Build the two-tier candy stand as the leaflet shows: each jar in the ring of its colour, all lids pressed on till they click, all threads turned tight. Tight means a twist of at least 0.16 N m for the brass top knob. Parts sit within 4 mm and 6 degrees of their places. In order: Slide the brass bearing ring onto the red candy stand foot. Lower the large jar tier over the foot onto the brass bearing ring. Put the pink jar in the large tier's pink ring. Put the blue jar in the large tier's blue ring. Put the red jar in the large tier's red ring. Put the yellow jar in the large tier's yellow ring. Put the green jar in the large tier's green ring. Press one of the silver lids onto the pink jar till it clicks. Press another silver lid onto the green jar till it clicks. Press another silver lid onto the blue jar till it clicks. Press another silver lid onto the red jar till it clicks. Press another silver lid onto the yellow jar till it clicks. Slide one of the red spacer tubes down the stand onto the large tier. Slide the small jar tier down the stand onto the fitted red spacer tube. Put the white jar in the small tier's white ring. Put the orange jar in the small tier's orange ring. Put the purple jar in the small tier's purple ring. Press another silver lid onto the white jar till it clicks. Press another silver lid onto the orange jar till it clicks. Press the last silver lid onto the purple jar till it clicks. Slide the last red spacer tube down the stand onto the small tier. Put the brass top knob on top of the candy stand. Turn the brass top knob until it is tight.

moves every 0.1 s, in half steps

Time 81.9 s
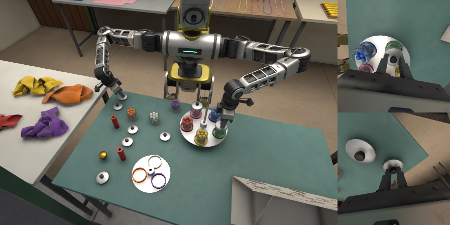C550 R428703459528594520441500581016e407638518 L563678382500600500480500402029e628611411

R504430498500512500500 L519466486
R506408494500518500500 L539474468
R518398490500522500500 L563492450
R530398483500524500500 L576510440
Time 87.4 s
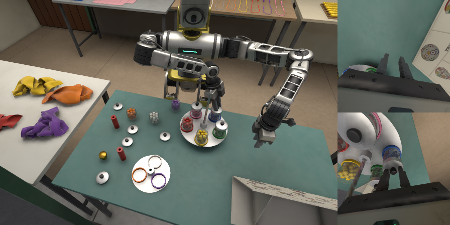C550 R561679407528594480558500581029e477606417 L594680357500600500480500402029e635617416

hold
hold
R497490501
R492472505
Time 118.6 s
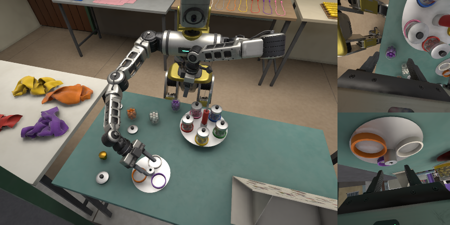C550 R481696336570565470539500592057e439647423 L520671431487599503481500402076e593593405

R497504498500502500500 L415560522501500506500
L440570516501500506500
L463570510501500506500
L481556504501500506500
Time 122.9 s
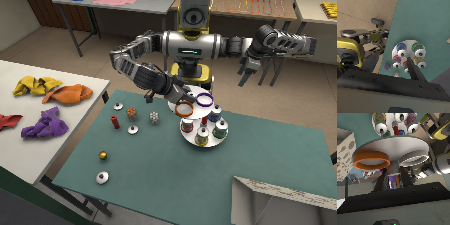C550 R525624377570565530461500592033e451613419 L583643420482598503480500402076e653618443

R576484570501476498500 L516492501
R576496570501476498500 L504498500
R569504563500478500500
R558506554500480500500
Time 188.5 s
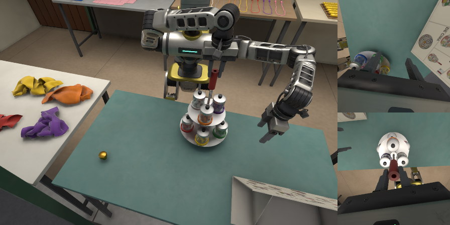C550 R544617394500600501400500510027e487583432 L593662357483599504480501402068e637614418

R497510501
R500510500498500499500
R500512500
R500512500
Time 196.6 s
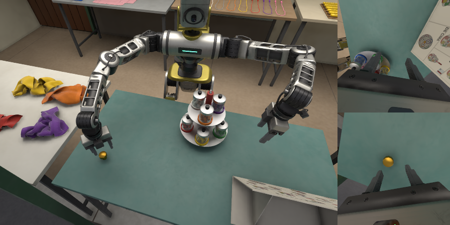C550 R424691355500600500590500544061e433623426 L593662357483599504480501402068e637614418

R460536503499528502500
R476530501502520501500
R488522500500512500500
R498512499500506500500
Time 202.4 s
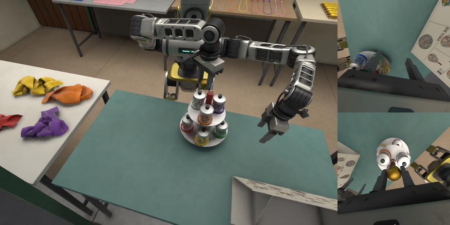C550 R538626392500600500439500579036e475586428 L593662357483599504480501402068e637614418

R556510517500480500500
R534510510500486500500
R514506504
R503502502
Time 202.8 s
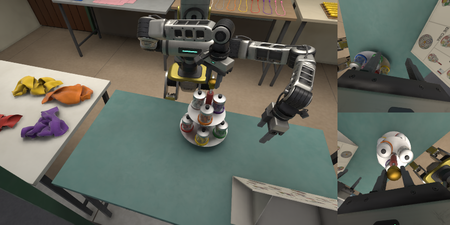C550 R544628394500600500433500574036e482587428 L593662357483599504480501402068e637614418

hold
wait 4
R500502500
R500506500
R498510499
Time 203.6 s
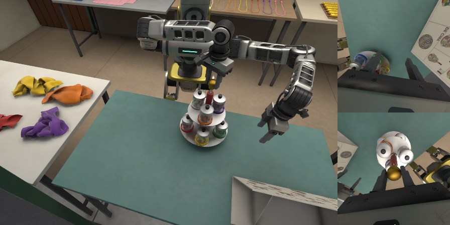C550 R544629394500600500433500574036e481588427 L593662357483599504480501402068e637614418

R498512499
R498512499
R500510500
R500508500
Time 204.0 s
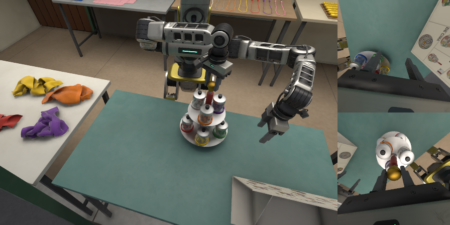C550 R544632394500600500433500574036e480588427 L593662357483599504480501402068e637614418

R500508500
R500510500
R502510501
R502508501
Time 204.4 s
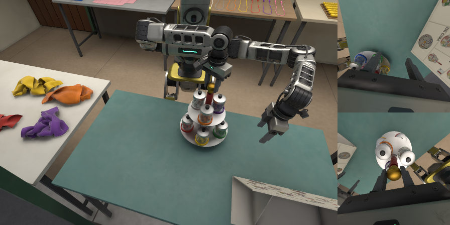C550 R544634394500600500433500574036e480589426 L593662357483599504480501402068e637614418

R501506503e499496502
R501506503e501496503
R501508503
R502500501
hold
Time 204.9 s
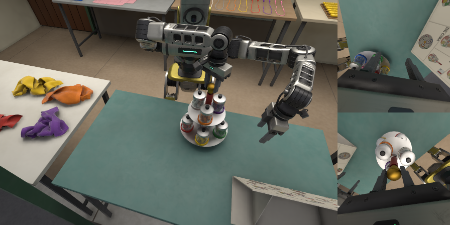C550 R544634394500600500433500574036e480589427 L593662357483599504480501402068e637614418

hold
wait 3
R501500503503498499500
R501500503503506499500
R501500503503544499500
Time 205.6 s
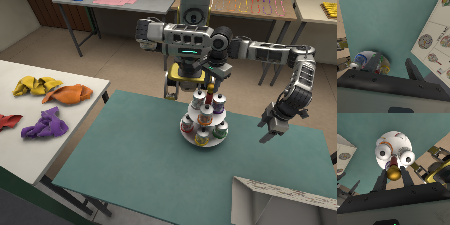C550 R544634394500600500437500578036e480589427 L593662357483599504480501402068e637614418

R501500503502584501500
R502500501502604501500
R502500501500608500500
R502500501500608500500
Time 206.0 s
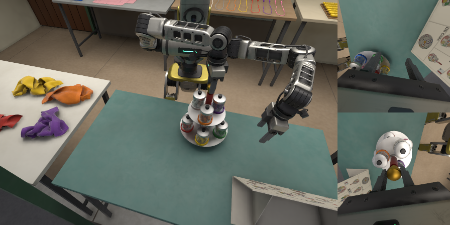C550 R543634394500600500507500600036e481585429 L593662357483599504480501402068e637614418

R503500499500608500500e512476519
R503500499500608500500
R504500498500608500500
R502500497500608500500
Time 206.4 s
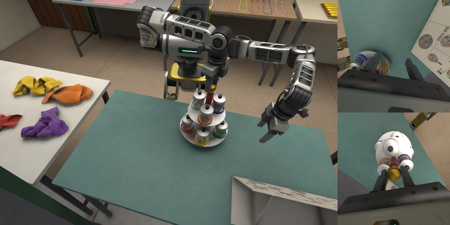C550 R544634395500600500576500565036e483581433 L593662357483599504480501402068e637614418

R502500497498608499500e515478524
R500500496498608499500
R500500496498608499500
R499500494498610499500
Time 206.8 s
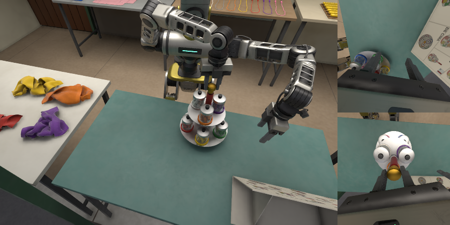C550 R544634395500600500600500490036e486577438 L593662357483599504480501402068e637613418

R499500494500610500500e514490516
R497500493500608500500e507496507
R496500495499608502500e502498504
R494500494499608502500e502500501
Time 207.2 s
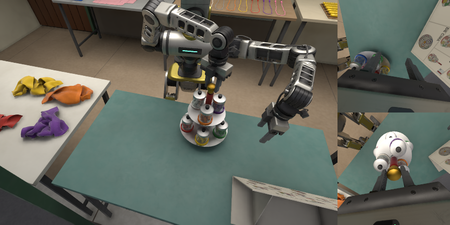C550 R545634395500600500562500422036e488575440 L593662357483599504480501402068e637613418

R493500496499608502500e498502499
R493500496499610502500e506498506
R492500497501602503500
R492500497501564503500
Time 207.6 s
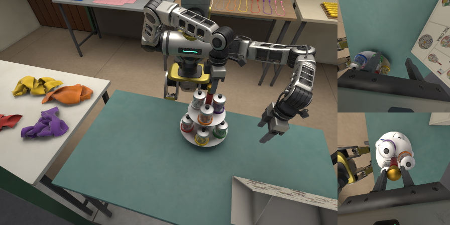C550 R545634394501600500493500400036e490575441 L593662357483598504480501402068e637614418

R493500500501524503500
hold
R493500500
R500500500500500500500
hold
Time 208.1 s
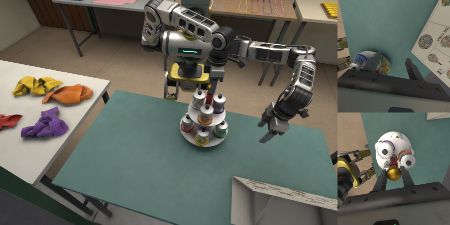C550 R545634394501600500488500401036e491574442 L593662357483599504480501402068e637614418

hold
hold
R497500501500500500511
hold
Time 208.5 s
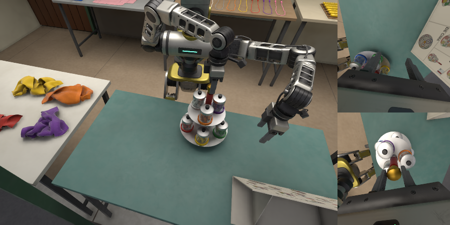C550 R545634394500600500488500401047e490574442 L593662357483599504480501402068e637614418

R500500500500496500500
R498500499501462503500
R496502500501418503500
R494502498500394500500
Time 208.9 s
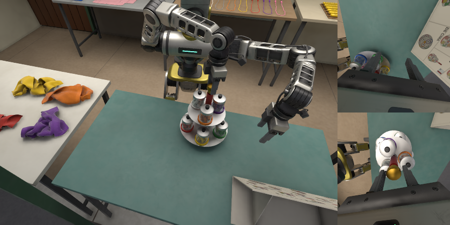C550 R544634394499600500517500402047e489576440 L593662357483599504480501402068e637614418

R497500501500388500500
R500500500498388499500
R501500498498388499500
R498500499500388500500
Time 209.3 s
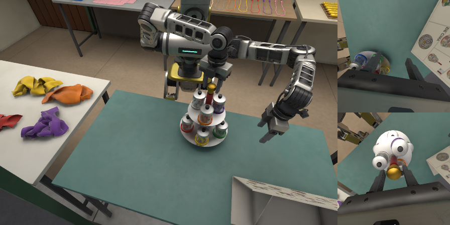C550 R544634394500600499584499446047e484580435 L593662357483599504480501402068e637614418

R500500500500388500500e490518482
R500500500500388500500
R502500501500388500500
R500500500500390500500
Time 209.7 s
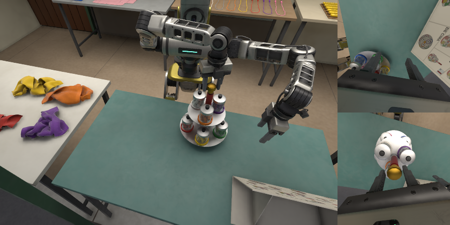C550 R544634394500600500596500526047e481584430 L593662357483599504480501402068e637614418

R500500500500390500500
R500500500500388500500
R500500500500388500500
R500500500500388500500e496516488
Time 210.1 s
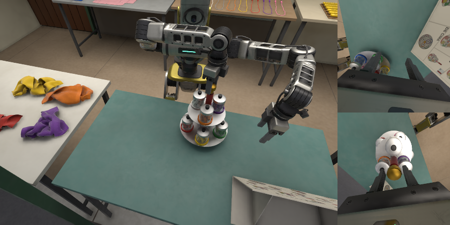C550 R544634394500600500546500589047e480589426 L593662357483599504480501402068e637614418

R500500500500388500500
R500500500500388500500
R500502500500388500500
R500500500500388500500
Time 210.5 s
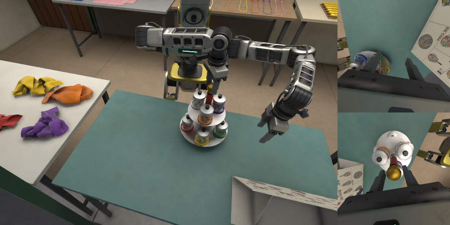C550 R544634394500600500466500594047e479593423 L593662357483599504480501402068e637614418

R500500500500388500500
R500500500500388500500
R500500500500388500500e502512494
R500500500500388500500e502496501
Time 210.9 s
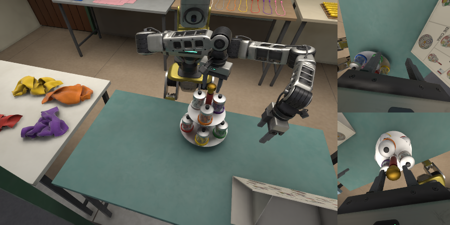C550 R544634394500600500408500538047e479597421 L593662357483599504480501402068e637614418

R502500501500388500500
R500500500500388500500e502500501
R500502500500390500500e501496503
R500500500500426500500
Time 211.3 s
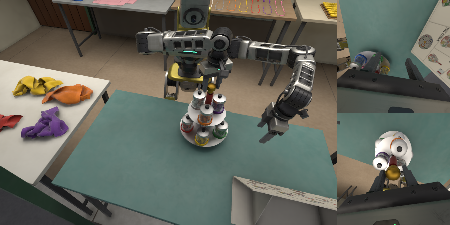C550 R544634394500600500409500458047e480597422 L593662357483599504480501402068e637614418

R499500502500470500500
hold
R500500500500500500479
hold
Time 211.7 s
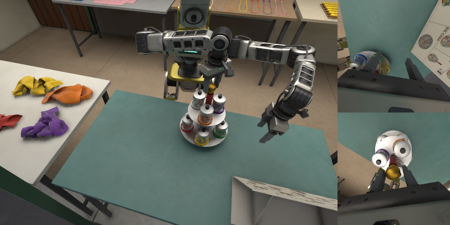C550 R544634394500600500416500446037e479597422 L593662357483599504480501402068e637614418

hold
hold
R498500499499504502500
R498500499499536502500
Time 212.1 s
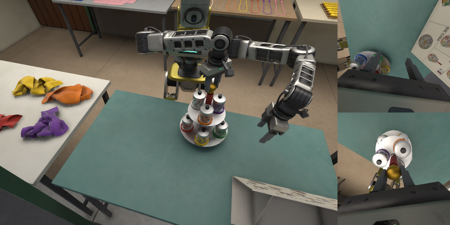C550 R544634394500600500414500449036e479597422 L593662357483599504480501402068e637614418

R498500499499580502500
R498500499501604503500
R497500498502610501500e501478513
R497500498499610502500
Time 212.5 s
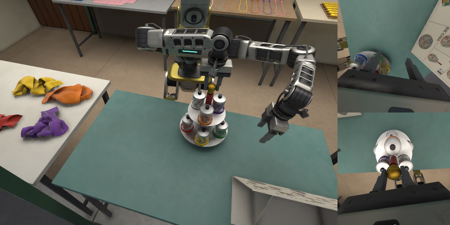C550 R544634394501600501402500521036e479594423 L593662357483599504480501402068e637614418

R497500498499612502500
R497500498499612502500
R497500498501610503500
R497500498502610501500e505476518
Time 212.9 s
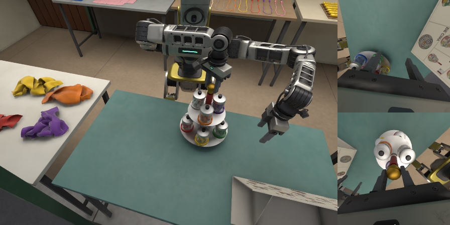C550 R544634394501600500448500585036e480590426 L593662357483599504480501402068e637614418

R497500498502612501500
R497500498502612501500
R496500500502612501500
R496500500502610501500
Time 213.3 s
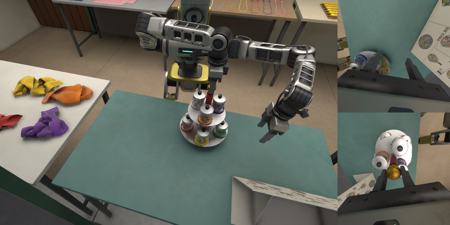C550 R544634394501600499526500596036e481585430 L593662357483599504480501402068e637614418

R496500500502610501500e512476522
R496500500502612501500
R497500501502612501500
R497500501502610501500
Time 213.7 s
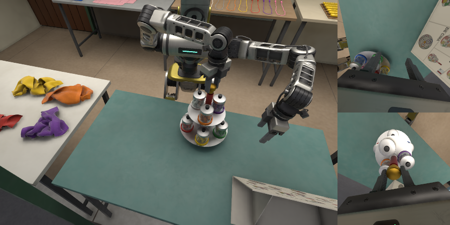C550 R544634394501600499588500547036e483580434 L593662357483599504480501402068e637614418

R497500501503610499500e518480523
R497500501503612499500
R497500501500612500500
R497500501500610500500e514488516
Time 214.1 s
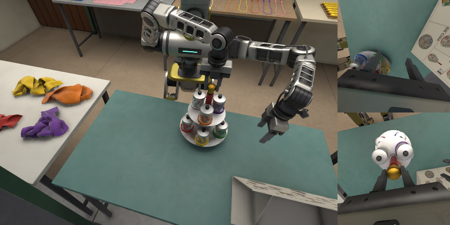C550 R544634394500600499595500469036e487576439 L593662357483599504480501402068e637614418

R497500501500610500500e507494507
R497500501500610500500e503498502
R497500501500612500500e502500501
R498500499500612500500e499502497
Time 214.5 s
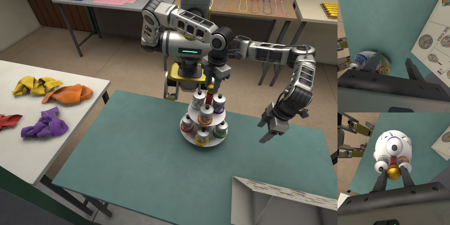C550 R544634394500600499542500409036e488576440 L593662357483599504480501402068e637614418

R498500499500610500500
R498500499500610500500
R498500499500608500500
R498500499500574500500
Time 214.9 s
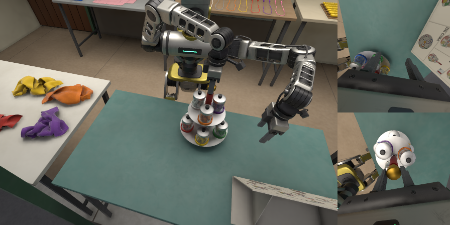C550 R544634394500600500467500406036e491574443 L593662357483599504480501402068e637614418

R498500499500530500500
R498500499500506500500
hold
R498500499500500500512
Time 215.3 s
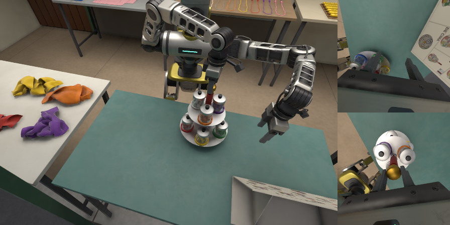C550 R544634394500600500461500408037e492574444 L593662357483599504480501402068e637614418

hold
R500500500500496500500
R502500501500462500500
R502500501500420500500
